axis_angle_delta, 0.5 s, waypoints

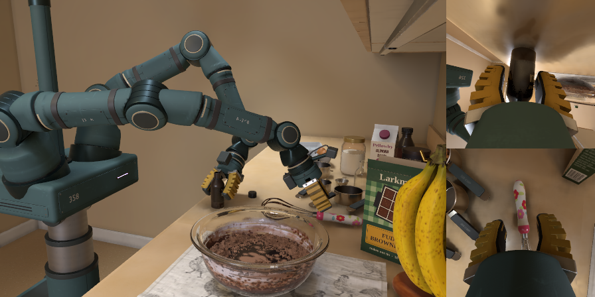R 804 82 61, 54 10 -84, 19 -98 0, 50. L 509 86 46, -19 -73 -66, 97 -26 1, 50. Camera 894 -854 408, -35 91 -22, 93 36 0

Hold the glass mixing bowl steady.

right position: 0.9 -0.1 -3.8; gripper: 4.2
left position: 0.0 0.0 0.0; gripper: 7.0
